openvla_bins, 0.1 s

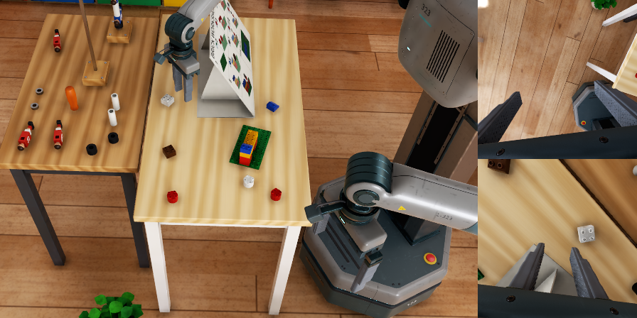R -179 -215 1784, -4 61 79, -59 -65 48, 45. L 194 190 1083, -4 61 79, -44 -72 53, 128. Base. Camera 1365, 5 -61 -79

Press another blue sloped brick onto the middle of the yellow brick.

126 114 140 128 133 136 91 128 128 128 128 128 128 255 128 128 128
